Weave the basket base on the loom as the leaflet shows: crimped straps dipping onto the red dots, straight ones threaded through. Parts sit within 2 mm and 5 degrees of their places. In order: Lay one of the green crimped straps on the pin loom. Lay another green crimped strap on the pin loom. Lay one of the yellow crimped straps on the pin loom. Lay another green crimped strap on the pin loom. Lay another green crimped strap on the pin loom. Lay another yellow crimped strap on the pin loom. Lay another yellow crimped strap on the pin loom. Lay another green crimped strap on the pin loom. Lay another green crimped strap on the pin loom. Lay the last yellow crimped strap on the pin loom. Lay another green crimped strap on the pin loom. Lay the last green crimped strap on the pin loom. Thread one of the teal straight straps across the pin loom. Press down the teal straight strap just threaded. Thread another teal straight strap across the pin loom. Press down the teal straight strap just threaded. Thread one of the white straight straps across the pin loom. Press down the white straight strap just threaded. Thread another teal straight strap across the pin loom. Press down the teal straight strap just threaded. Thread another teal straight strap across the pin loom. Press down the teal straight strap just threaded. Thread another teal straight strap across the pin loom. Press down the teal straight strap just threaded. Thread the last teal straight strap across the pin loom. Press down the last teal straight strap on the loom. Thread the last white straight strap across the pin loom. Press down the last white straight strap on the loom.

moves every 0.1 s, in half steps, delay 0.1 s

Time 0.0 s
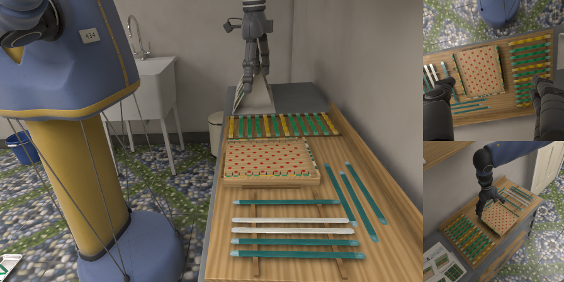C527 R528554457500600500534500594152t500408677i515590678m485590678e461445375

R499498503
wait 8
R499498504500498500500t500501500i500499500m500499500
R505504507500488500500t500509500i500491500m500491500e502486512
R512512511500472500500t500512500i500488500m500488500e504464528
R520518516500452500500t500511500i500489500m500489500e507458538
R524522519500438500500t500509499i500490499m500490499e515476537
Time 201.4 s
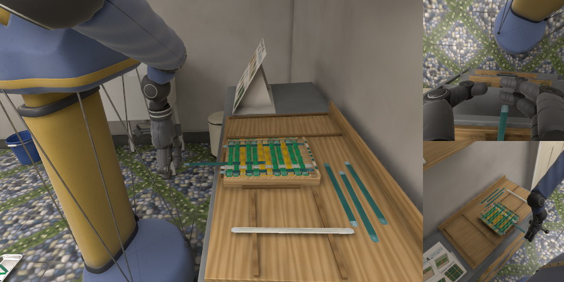C527 R460613430500600501509499600020t500478659i515521660m485520660e463485331

hold
hold
hold
R501496508
R506496511
R510496509
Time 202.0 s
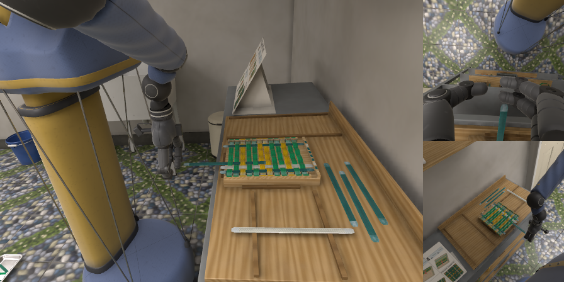C527 R461613431500600501509499600020t500478659i515521660m485520660e463486331

R510498505
R513496502
R517496500
R525494498
R533494497
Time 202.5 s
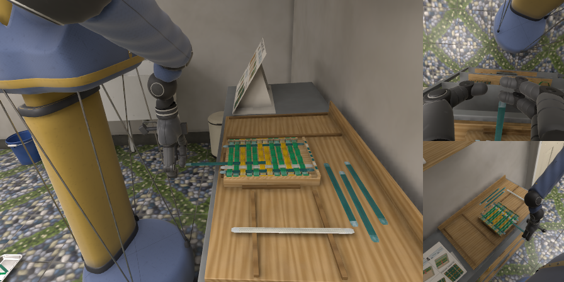C527 R465613431500600501509500600020t500478659i515521660m485520660e464485332

R541496496
R547498496e501486502
R550498497e503486503
R552496497e500488500
R549498496e498494501
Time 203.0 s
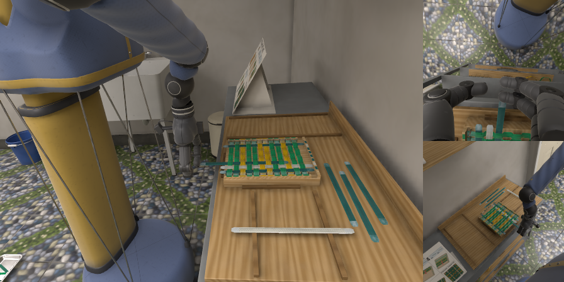C527 R477612429500600500509500600020t500478659i515521660m485520660e466481333

R547498494e501492504
R547498496
R547496496
R537496498
R525498500
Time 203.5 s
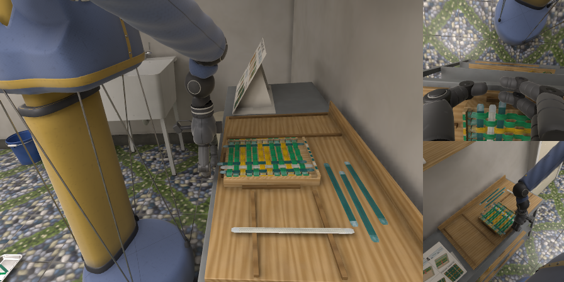C527 R490612427500600500509500600020t500478659i515521660m485520660e467479334

R511500500
R503500501
R503498501
hold
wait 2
R494484502t500502500i500499500m500499500
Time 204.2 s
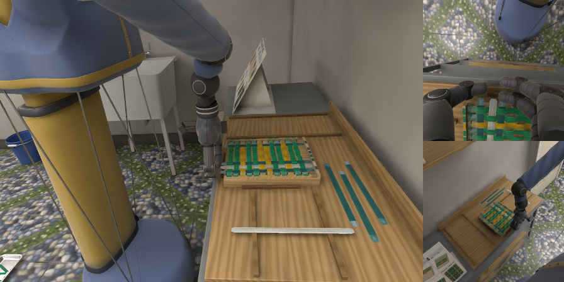C527 R492612427500600500509500600020t500478659i515521660m485520660e468479334

R492466503498502501500t500503498i500498499m500498499
R514446497498512501500t500505498i500496499m500496499
R545436489500526500500t500505498i500496499e492454494
R579452479500540500500t500501501i500498501m500499501e496460495
R602478471500550500500t500499501i500500501m500500501e503480501
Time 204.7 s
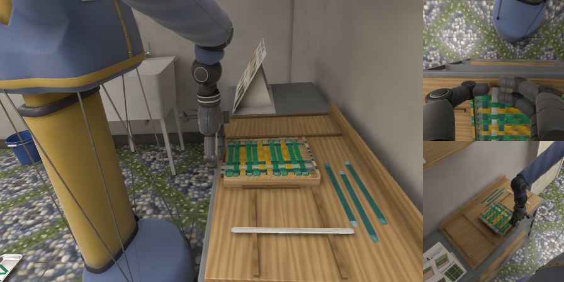C527 R496603426500600500518500598013t500482657i515518659m485517659e467472333

R612496468500558500500t500497502m500501501e508502506
R615492466499564498500t500499501e512500511
R612498468497568499500
R612496469497568499500
R610498470497570499500
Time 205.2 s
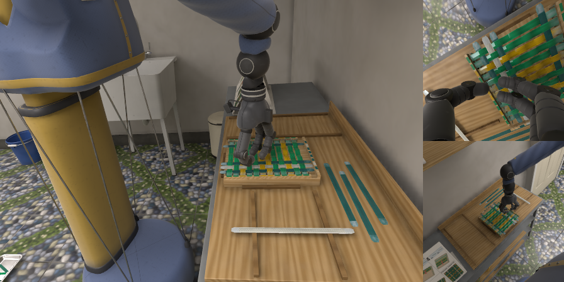C527 R525600417500600500566500575014t500481659i515517660m485518660e471470336

R612498469499570496500e528516526
R613500467499568496500e535514532
R612498468497564497500
R610500468497558497500
R610502470497554497500
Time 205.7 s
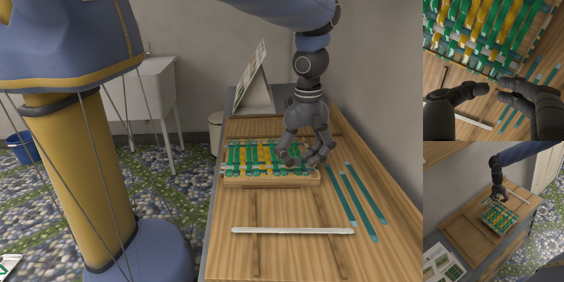C527 R555600408499600499597501522014t500481659i515517660m485518660e479474345

R602506471497542497500e544518553
R589512475499530496500e540518549
R562510483499516496500
R533508491
R516500497
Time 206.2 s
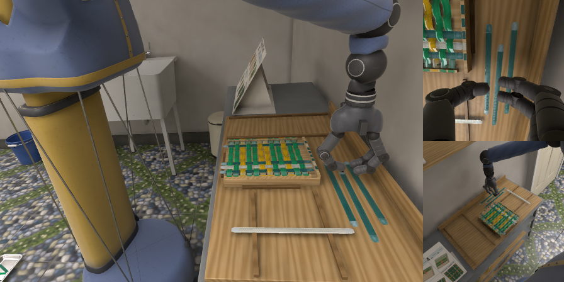C527 R579603400499600499599501488014t500481659i515517660m485518660e489479356

R504500501
R501500502
hold
hold
hold
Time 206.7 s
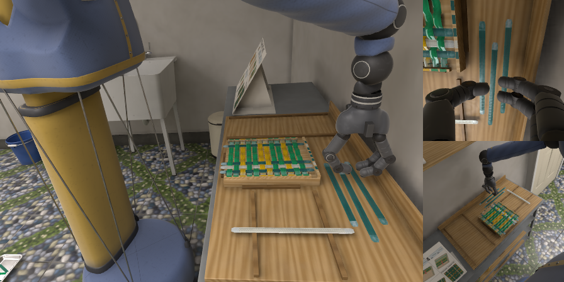C527 R581604400500600498599500488014t500481659i515517660m485518660e490479358

hold
R497506497
R497518492
R497534486
R497542486
R497546491
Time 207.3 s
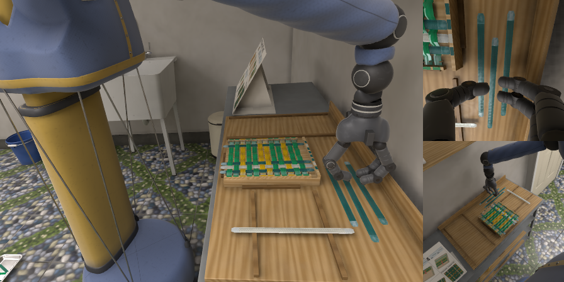C527 R581609397500600498599500488014t500481659i515517660m485518660e490482358

R499540496
R498530501e506518513
R499516503
R499504503
hold
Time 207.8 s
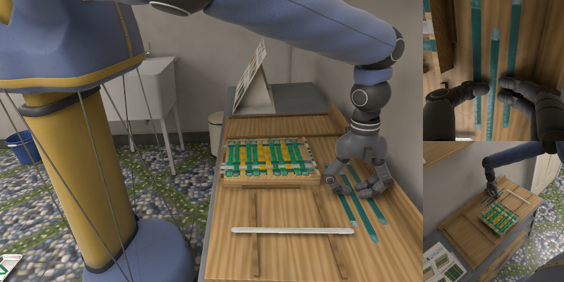C527 R581617396500600498599500488014t500481658i515517660m485518660e490487359

hold
hold
Rt500504500i500496500m500496500
Rt500505500i500495500m500495500
Rm500495500
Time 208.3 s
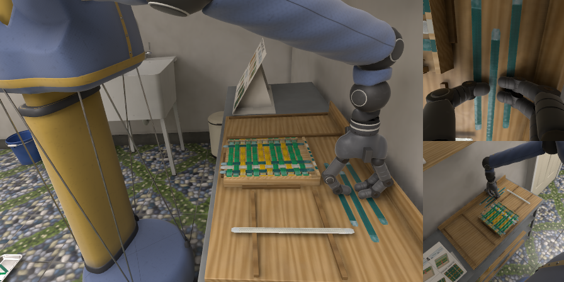C527 R581618396500600499599499488010t500483658i515516660m485516660e490487359

Rt500503500i500495500m500495500
Rt500500499i500499499m500499499
Rt500502498i500498498m500498498
R496498501t500503497i500497497m500497497
R496482501i500497499m500497498
R497458503t500504498
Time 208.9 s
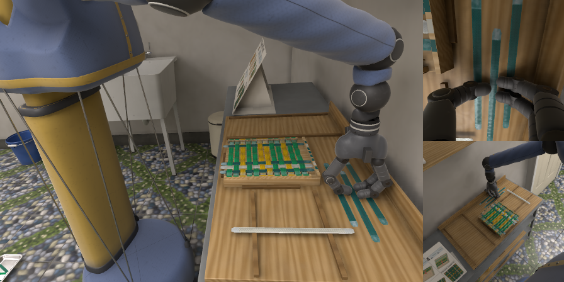C527 R581617396500600498599500488008t500484658i515514659m485514660e490487359

R493426505m500497499
R481408511500496500500
R448416522500484500500e477446466
R416442533501472502500
R396470541501462502500
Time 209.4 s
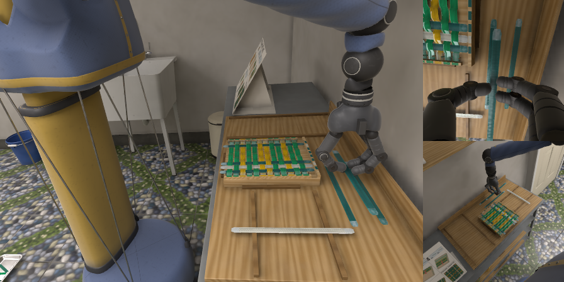C527 R574599399502600498600498496007t500484658i515514660m485514660e486476352

R384492544501456502500
R384498544501452502500e465494461
R384500544499450504500e469488471
R383498547499448504500e474490475
R383498547501446504500e474492475
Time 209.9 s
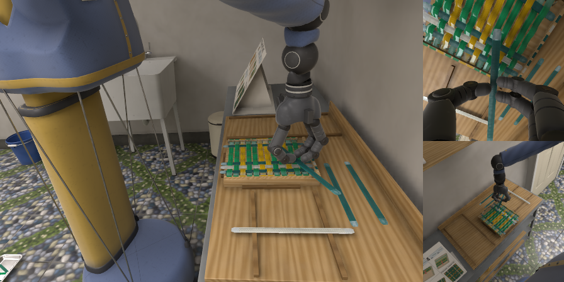C527 R545597410502600498593499537007t500484658i515514660m485514660e475472340

R382504545501444504500e475502477
R386496544501444502500e478494478
R385498546501444504500
R385500546501444504500
R384500544501448502500e488504489
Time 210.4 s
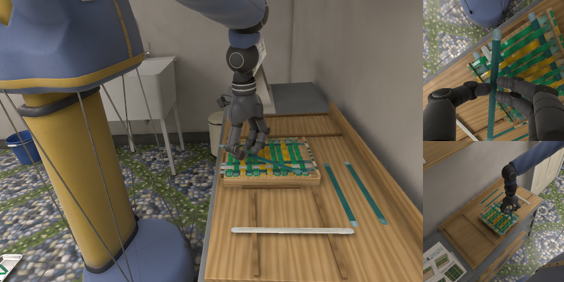C527 R514597421502600499563499577007t500484658i515514660m485514660e469469335

R384500544501450502500
R384498544499452503500
R385498546499454503500e508514504
R383502547501458504500e510514511
R387504546501466504500i500496498
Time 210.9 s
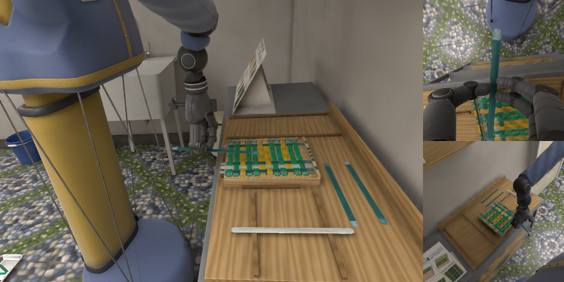C527 R484597433502600500523500597007t500484658i515514660m485514660e469471335

R396508541499478503500
R409508536
R433508527
R460506518501500502500
R480504509
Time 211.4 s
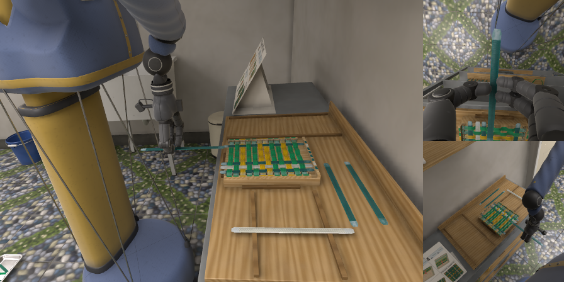C527 R462600441501600500510500599007t500484658i515514660m485514660e476478342

R491502503
hold
hold
hold
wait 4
R503512503501500502500e489506493
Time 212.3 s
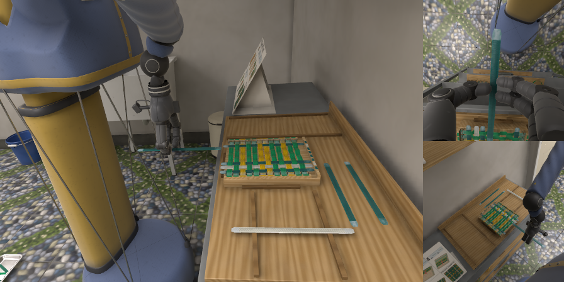C527 R460600442501600500510500599007t500484658i515514660m485514660e477480343

R507524502
R509528501501500504500
R506522500
R509516501
R513512502
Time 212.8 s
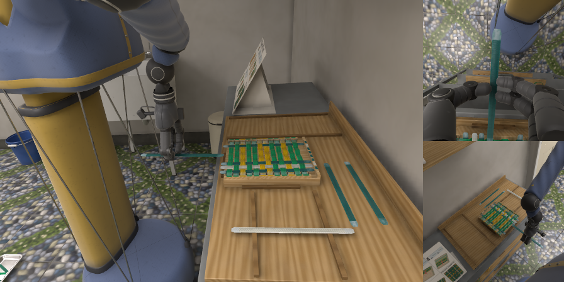C527 R462606441498600501510500599007t500484658i515514660m485514660e475484341

R515510501
R513508502
R513506502
R513506502
R517502500
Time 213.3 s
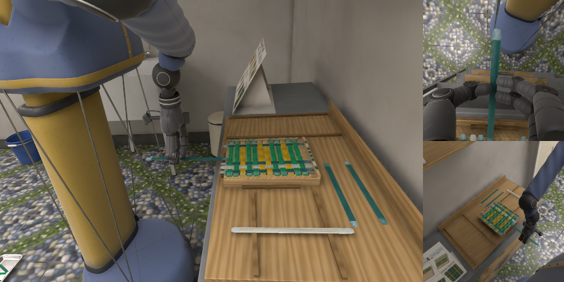C527 R466609441498600501510500599007t500484658i515514660m485514660e474486341

R523500500
R534498501e499484496
R544498499e499484498
R548496498
R547498496
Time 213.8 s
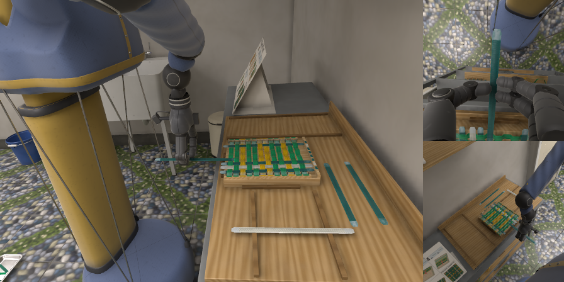C527 R473610440498600501510500599007t500484658i515514660m485514660e475483341

R547498496
R548498498
R546496499
R546496499
R540498499
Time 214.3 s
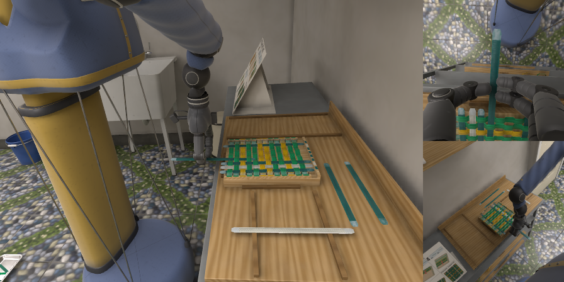C527 R486610439498600501510500599007t500484658i515514660m485514660e475482342

R532498501e503492503
R522498501
R513498502
hold
R501496502
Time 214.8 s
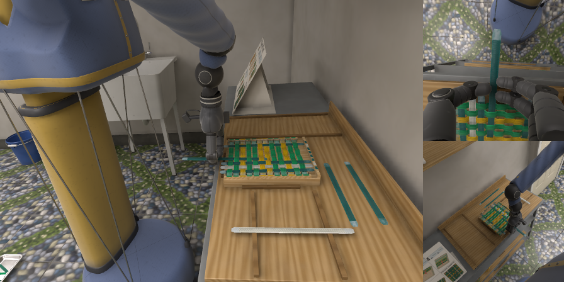C527 R494610438498600501510500599007t500484658i515514660m485514660e477480343

hold
hold
Rt500502499
Rt500501500i500499500m500499500
Rt500499500i500501500m500501500
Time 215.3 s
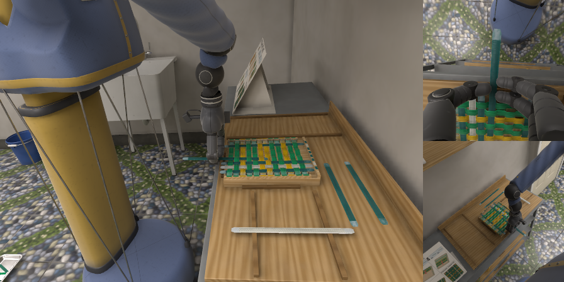C527 R494610438498600501510500599007t500484658i515514660m485514660e477480343

Rt500498500i500503500m500503500
R499498503t500496500i500504500m500504500
Rt500495500i500506500m500506500
Rt500496500m500504500
hold
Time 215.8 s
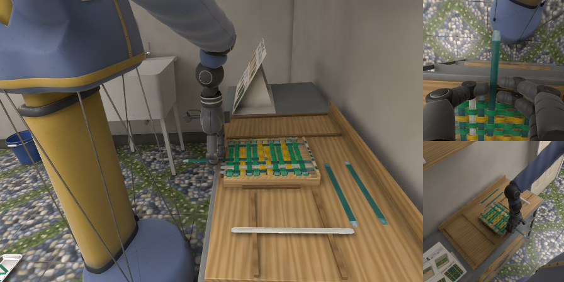C527 R494610438498600501510500599015t500481659i515518660m485518660e477480343

Ri500501500
Rt500499500
R497498503
R482498504
R464498506
R439496506
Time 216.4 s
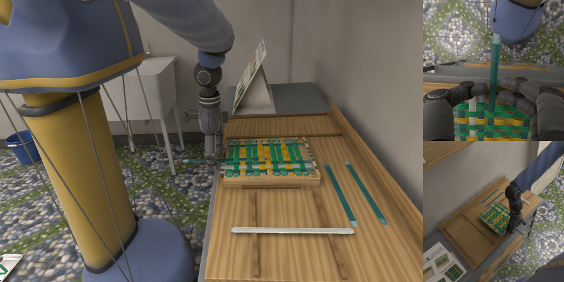C527 R492610439498600501510500599020t500478658i515521660m485520660e477480342

R419496509e489508491
R406498509
R405498512
R408496511
R417496510499498503500
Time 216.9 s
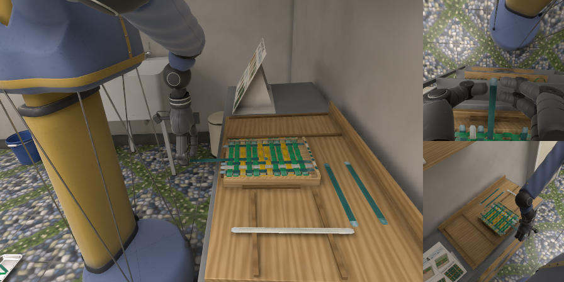C527 R470609441499600501510499599020t500478658i515521660m485520660e474484341

R439498506
R461500505
R482506491e481502483
R497512478
R501514472
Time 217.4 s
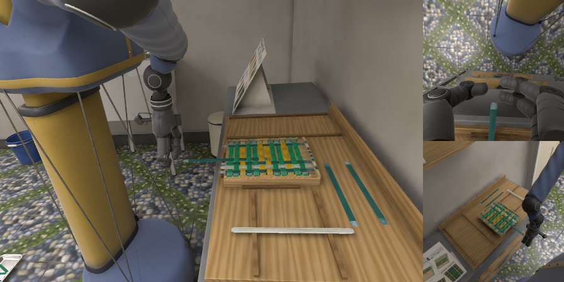C527 R459610440498600500509500600020t500478658i515521660m485520660e474488341

R501512478
R500506489
R499502498
hold
hold
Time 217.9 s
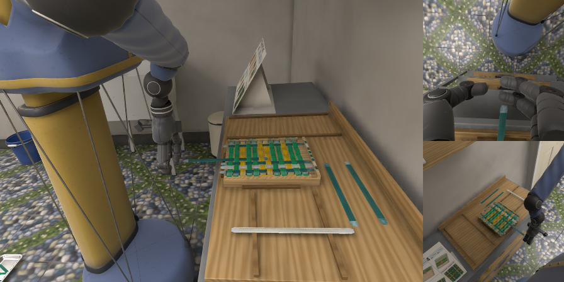C527 R459613436498600500509500600020t500478658i515521660m485520660e468489336

hold
R503496503
R508496506
R511498507
R510498505
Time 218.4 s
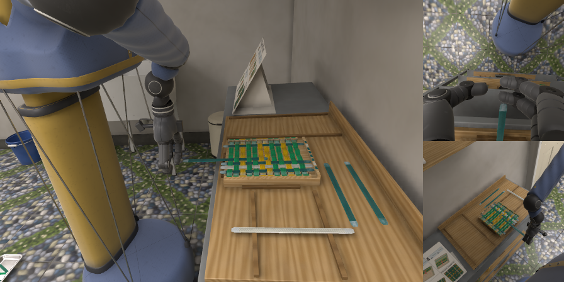C527 R460613436498600500509500600020t500478658i515521660m485520660e468488336

R513496502
R517494500
R525494498
R533496497
R544496498e496486495
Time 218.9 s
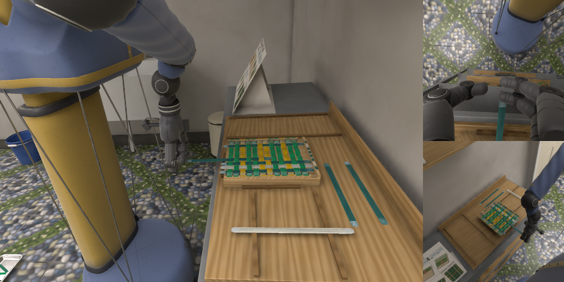C527 R466612436498600500509500600020t500478658i515521660m485520660e469487336

R550498497e499484496
R554498498e500488500
R554498498e499490496
R554496496e499488498
R554496496
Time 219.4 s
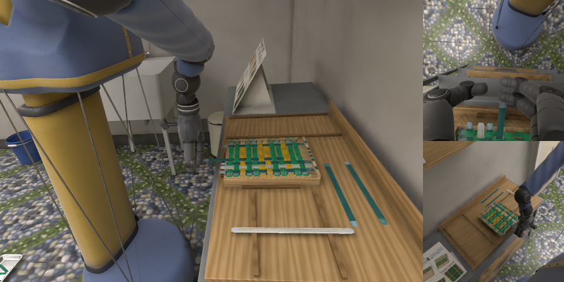C527 R479612434497600500509500600020t500478658i515521660m485520660e470484337

R554498496
R552498497
R539498497
R523498500
R511500500
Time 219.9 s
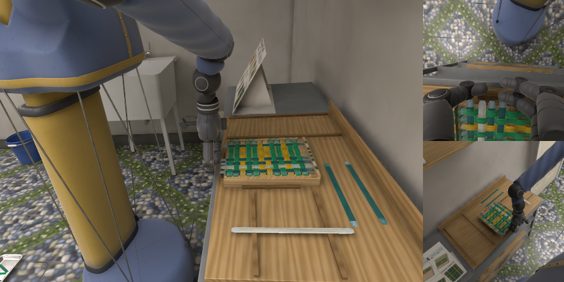C527 R492612433497600500510500600020t500478658i515521660m485520660e472482338

R503498501
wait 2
Rm500501500
hold
R501496502t500503500i500497500m500497500
R494484502t500502499i500498499m500499499
R494468500t500503499i500497499m500497499e493478492
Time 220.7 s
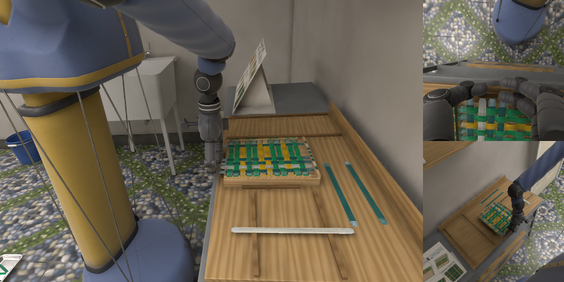C527 R493612433498600500509500600019t500478658i515520660m485520660e472482338

R512448492500490500500t500504498i500497498m500497499e492454490
R538438482500476500500
R569450468499460498500t500499501i500500501m500501501
R591476456499450498500t500500501i500499501m500500501
R602492447500444500500t500498501i500501501m500501501e497474497
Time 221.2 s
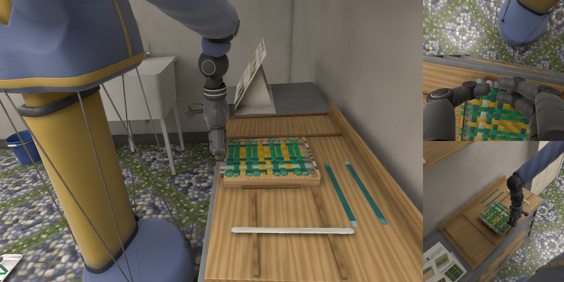C527 R500601428498600500493500600011t500483657i515517659m485517659e471471336

R602496447500440500500t500499501e503472501
R602496447499434498500e506476504
R601496450501432496500e506482506
R601496450501432496500e513482512
R601496448499432496500e519482519
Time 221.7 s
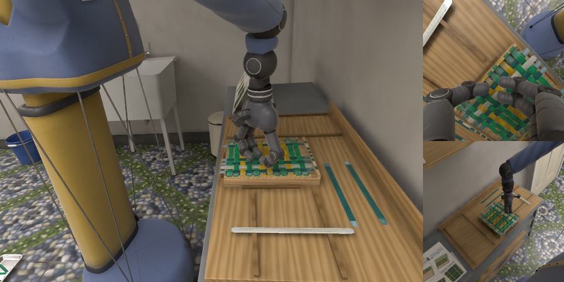C527 R527600414499600500441499580014t500481658i515517660m485517660e472465338

R602494447501434496500e523482524
R601498448501436497500e526488527
R602498447501440497500e533492533
R599504449499446496500e537494538
R590506454499458496500
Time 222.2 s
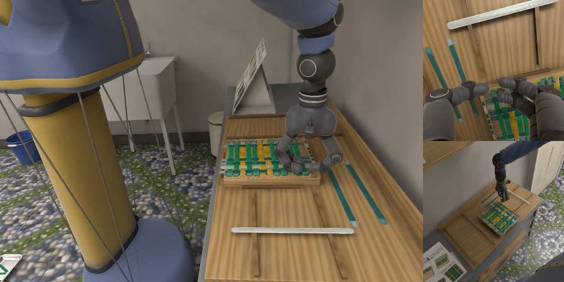C527 R554600400499600501406499533014t500481659i515518660m485517660e479460345

R579508460499470496500
R557508474499484498500
R531508485
R511504494
R504500499
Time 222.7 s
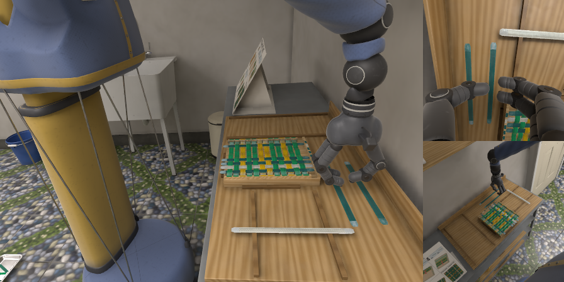C527 R572603390499600501401499510014t500481659i515518660m485517660e486461353

hold
hold
hold
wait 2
R498506507
R498518513
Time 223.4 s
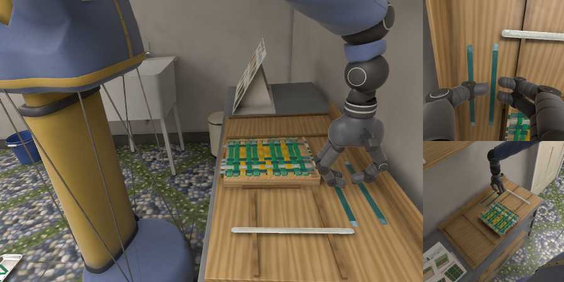C527 R573603390500600501401500511014t500481659i515518660m485517660e486461353

R499534522
R499542522
R500546517499500498500
R500542511
R498530505
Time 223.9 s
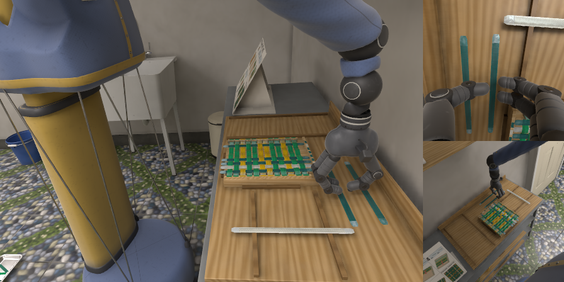C527 R573613393500600501401500511014t500481659i515518660m485517660e489468356

R497518503
hold
R499500503
Ri500500501
hold
Rt500504501i500497501m500496501
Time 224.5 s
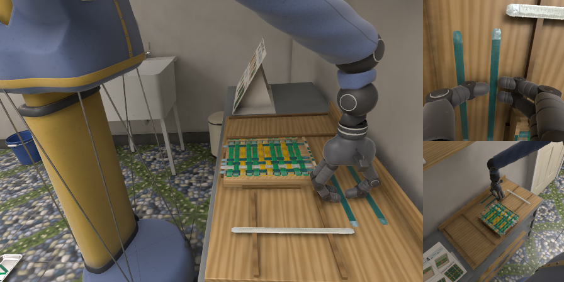C527 R573618394500600501401500511014t500481658i515517660m485517660e489471356

Rt500505500i500496500
Ri500495500m500495500
Rt500504500i500495500m500495500
Rt500500499i500499500m500499500
Rt500502499i500499499m500498499
Rt500503497i500497498m500497497
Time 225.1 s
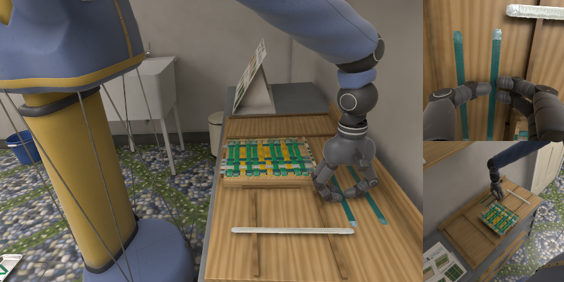C527 R573617394500600501401500511007t500484659i515514660m485514661e489471356

Rm500497498
R499496503t500504498m500496499
R499482503m500496499
R499460503
R493428505e493452492
R482410510500504500500
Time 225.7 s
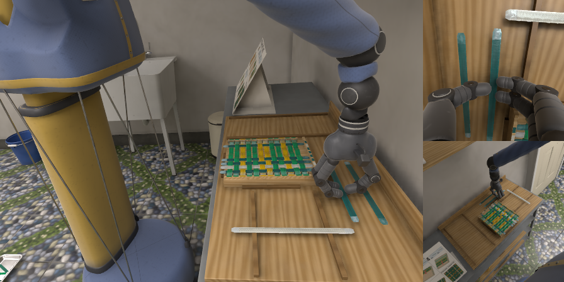C527 R573613394501600501401500511007t500484659i515514660m485514661e489469355

R455416524500514500500
R424438537501528502500
R404466546501538502500
R395488551501542502500e466506463
R391500553501546502500e470514468
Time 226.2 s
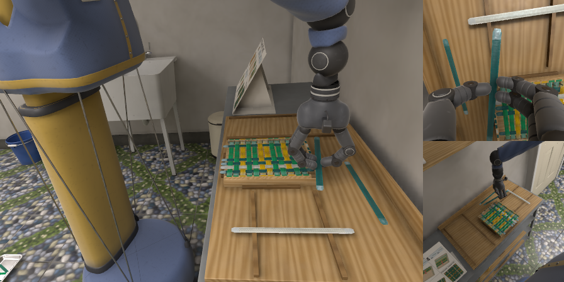C527 R556597402502600500405502532007t500484659i515514660m485514661e480458346

R390500555501550504500e470522468
R390500555501552504500e474524473
R391500553501554502500e478520478
R392500554501556502500
R392500554501556502500
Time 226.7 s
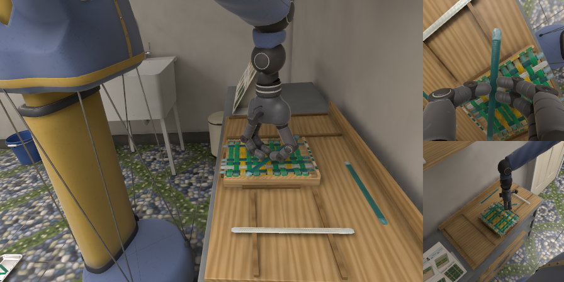C527 R528597415502600500430501571007t500484659i515514660m485514661e472461338

R391500553501554502500e488526489
R391498553501556502500
R392498555501554502500
R392498555501550502500e505522502
R391500553501548502500
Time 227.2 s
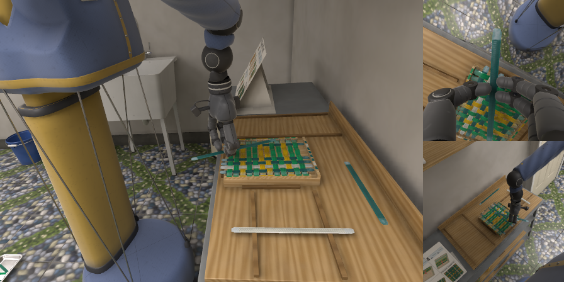C527 R500597429502600500473501596007t500484659i515514660m485514661e470468336

R393500552499544504500
R391502553499540504500e525528523
R396504553501534502500e530526532
R403508549500522500500e533532535
R414510540e531536534
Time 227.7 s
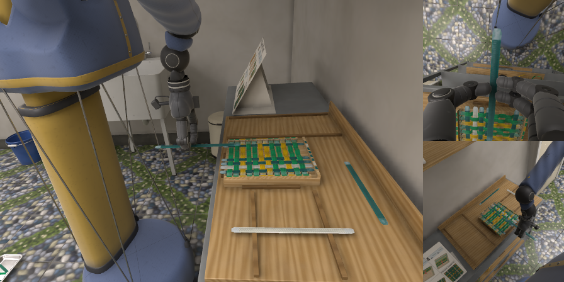C527 R472598442502600500509500600007t500484659i515514660m485514661e477474342

R440508529e522526526
R462506519
R481504511499500503500
hold
R499498503501500502500
